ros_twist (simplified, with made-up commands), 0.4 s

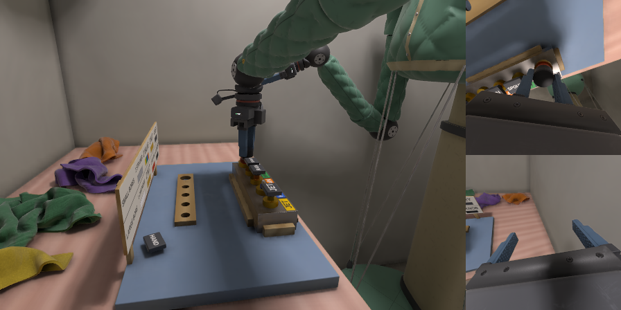R 593 -127 300, 93 -6 -37, 7 -94 34, 110. L 623 251 113, 0 0 -100, -33 -94 0, 38. Camera 577 941 322, 11 -94 -31, -99 -12 1

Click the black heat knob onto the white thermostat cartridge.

right_twist: {linear: {x: 0.003, y: 0.000, z: -0.002}, angular: {x: 0.00, y: 0.00, z: 0.00}}
right_gripper: {position: 0.110}
left_twist: {linear: {x: 0.003, y: 0.000, z: 0.010}, angular: {x: 0.00, y: 0.00, z: 0.00}}
left_gripper: {position: 0.032}
